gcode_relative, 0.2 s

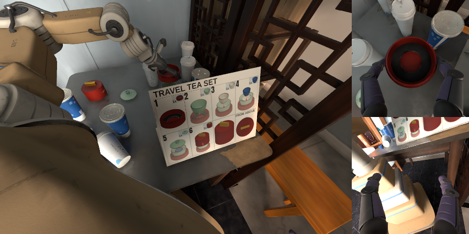R 219 -240 779, 11 95 -28, 89 -22 -40, 126, tips 0 -74 146, 0 74 147. L 500 422 932, 65 3 -76, 3 -100 -1, 104, tips 0 62 147, 0 -59 147. Base. Camera 86 47 1287, 49 39 -78, 62 -78 0

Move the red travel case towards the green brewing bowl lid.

T2 G91 G1 X-4.3 Y-15.1 Z-6.9 A-0.3 B0.4 C-0.7 S89.2
